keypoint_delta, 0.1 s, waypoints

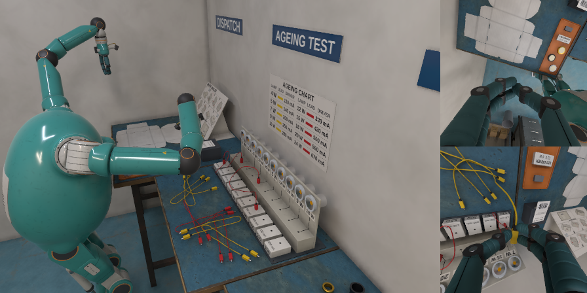R -117 586 1269, 13 87 47, -41 -39 82, 6, tips 0 -11 145, 12 13 146, -12 12 147. L -617 357 1641, 0 100 0, 54 0 -84, 0, tips 0 6 145, 12 -3 146, -12 -3 146. Base. Camera 824, -2 45 89, 100 3 0

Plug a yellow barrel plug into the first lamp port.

R487420484504462559507459544t500508497i500494498m500492497 L500500500502500496497500503t500499499i500502499m500502499 B500500500
